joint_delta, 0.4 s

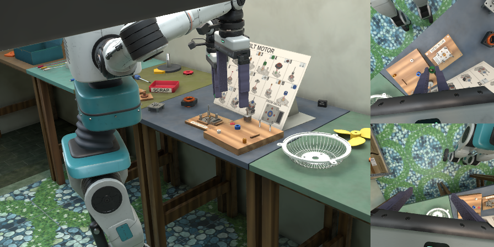R joints 1 111 18 117 -63 96 -148, 330 -386 319, 0 0 -100, 0 100 0, 128. L joints 101 25 -108 95 -81 76 -121, 469 91 148, 1 0 -100, 14 99 0, 21. Torso joints 397. Base. Camera -156 -1532 771, 27 88 -39, 95 -31 -6

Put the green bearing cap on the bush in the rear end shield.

R500497497503496498501500 L467596445559445446614479 T502
